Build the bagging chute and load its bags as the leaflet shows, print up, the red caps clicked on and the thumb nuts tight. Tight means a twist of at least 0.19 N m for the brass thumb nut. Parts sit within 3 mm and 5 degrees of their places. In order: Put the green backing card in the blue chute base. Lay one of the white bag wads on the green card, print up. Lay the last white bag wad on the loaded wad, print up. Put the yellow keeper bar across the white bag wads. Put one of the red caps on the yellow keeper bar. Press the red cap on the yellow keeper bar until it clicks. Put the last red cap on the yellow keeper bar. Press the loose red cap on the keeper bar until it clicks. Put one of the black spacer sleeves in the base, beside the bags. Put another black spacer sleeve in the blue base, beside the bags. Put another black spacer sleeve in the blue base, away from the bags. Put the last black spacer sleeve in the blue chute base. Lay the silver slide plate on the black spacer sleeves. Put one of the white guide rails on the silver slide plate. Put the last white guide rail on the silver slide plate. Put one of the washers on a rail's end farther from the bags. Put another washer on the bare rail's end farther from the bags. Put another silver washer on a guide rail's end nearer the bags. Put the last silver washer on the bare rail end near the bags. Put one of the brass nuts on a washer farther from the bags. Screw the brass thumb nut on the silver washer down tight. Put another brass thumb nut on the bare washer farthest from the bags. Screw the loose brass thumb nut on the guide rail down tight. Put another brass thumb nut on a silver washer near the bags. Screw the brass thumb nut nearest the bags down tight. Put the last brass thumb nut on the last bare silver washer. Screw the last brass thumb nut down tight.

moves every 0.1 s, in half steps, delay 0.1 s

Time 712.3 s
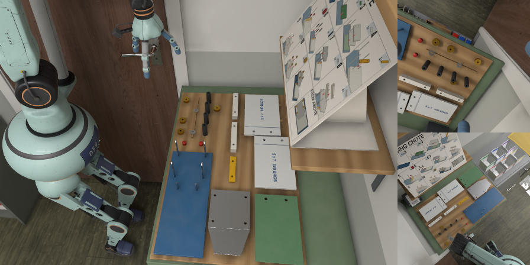C550 R454661464500600499516501599142t500418647i571541647m429541647e374572443

hold
B502498500
B506493501
B511487503
B516480504
B521475505
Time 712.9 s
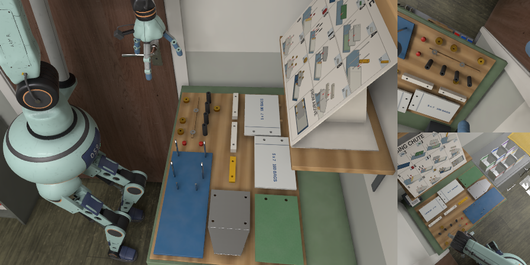C550 R458661459500600499515501599142t500418647i571541647m429541647e378572437

B525471506
B528468507
B529466507
B528466507
B527468507
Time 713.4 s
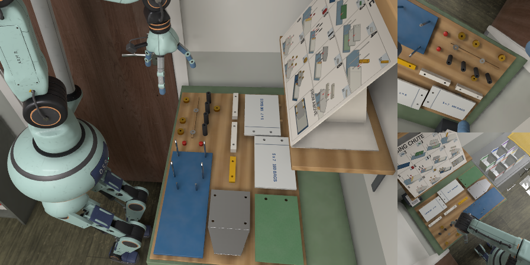C550 R470661441500600499513501599142t500418647i571541647m429541647e390572417

B525470506
B522474505
B517479504
B513485503
B507491502
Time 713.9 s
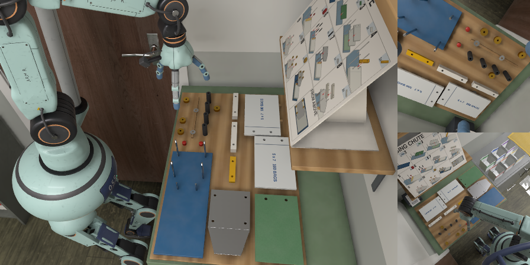C550 R478661428500600499511501599142t500418647i571541647m429541647e399572403

hold
hold
hold
hold
hold
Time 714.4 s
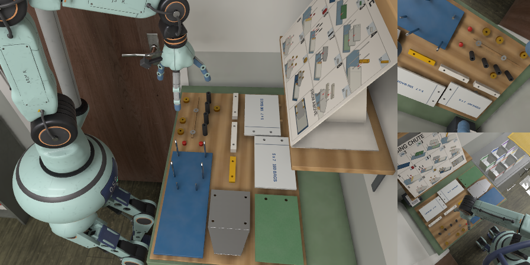C550 R479661428500600499511501599142t500418647i571541647m429541647e399572402

hold
hold
R511510492503506500500t500503500i497498500m503498500
R523520480506510500500t500512500i490494500m510494500
R530524476507512499500i490494500m510494500
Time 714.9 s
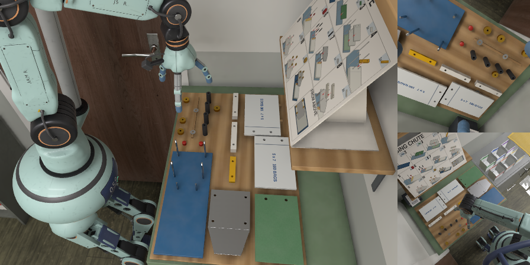C550 R481663426500600501515499599138t500423647i567538647m433538647e401573403

R530524476507514499500t500510499i491495499m509495499
R528524475506514500500t500507499i491495499m509495499
R528526475506512500500t500506500i490495500m510495500
R530526476507512499500t500505500i489494500m511494500
R530526476507514499500t500506500i489494500m511494500
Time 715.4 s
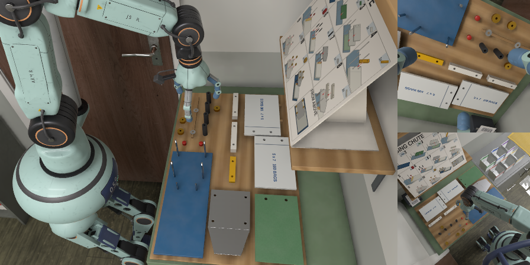C550 R489670419501600508527492596105t500436646i551530647m449530647e409574404

R530524476507514499500t500507500i490494500m510494500
R528524475506514500500t500508500i490494500m510494500
R528524475506514500500t500509500i490494500m510494500
R531526475507514501500t500509500i490494500m510494500
R530526476507512501500t500509500i496497500m504497500
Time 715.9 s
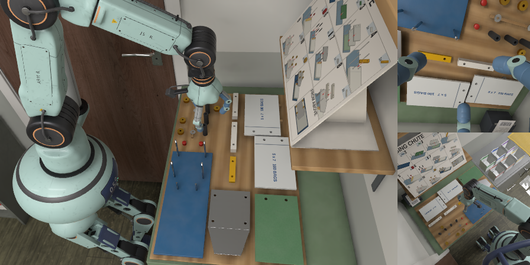C550 R497677412501599514539486591074t500449646i536521647m464521647e418576403

R530526476506512500500t500512500i496497500m504497500
R528524475507514499500t500512500i497498500m503498500
R528524475508514500500t500502500i496498499m504498499
R530526476507514501500t500511497i482490494m518490494
R530526476507512501500t500504499i495497499m505497499
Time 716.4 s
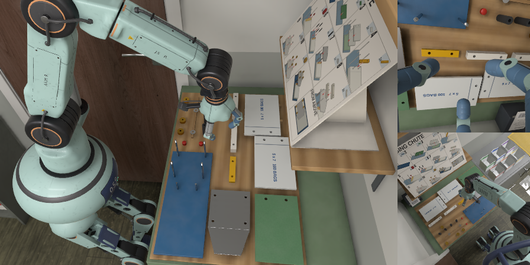C550 R505684406503598521550480584053t500461646i528516645m472516645e428580400

R528526475507512501500t500515496i486492495m514492495
R528524475507514501500t500499502i509505503m491505503
R528524475506514503500t500497502
R528524478506512503500
R528526478507512501500
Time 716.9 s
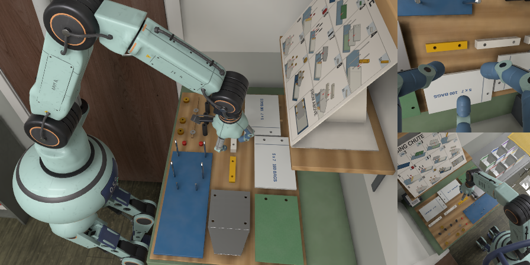C550 R513691399503596527561477576052t500465646i529517646m471517646e438586396

R530526476508514503500
R530526473508514503500
R530526476507512501500
R530526476507512501500
R530524476507512504500
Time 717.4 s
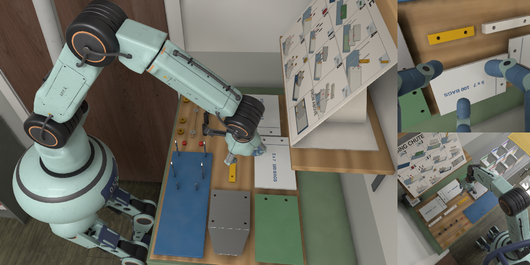C550 R521698393504594534570473566055t500465647i531518647m469518647e447593391

R528524475507514504500
R528526475506514503500
R530526476508512503500
R530526476508512503500
R528526475507512501500
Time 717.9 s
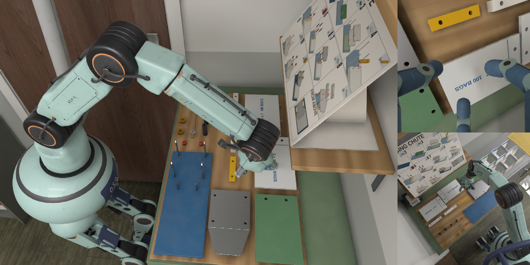C550 R529705386505591540579472555055t500465647i531518647m469518647e456603385

R527524476506512497500
R528526475507512493500
R528526475507512490500
R528526475507512490500
R527524476507512493500
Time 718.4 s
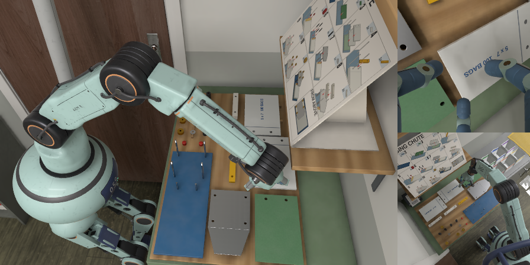C550 R537712379514588545582464544055t500465647i531518647m469518647e460610379

R531524478508512511500
R531526478511512528500
R527528479510510524500
R501502499500500503500
hold
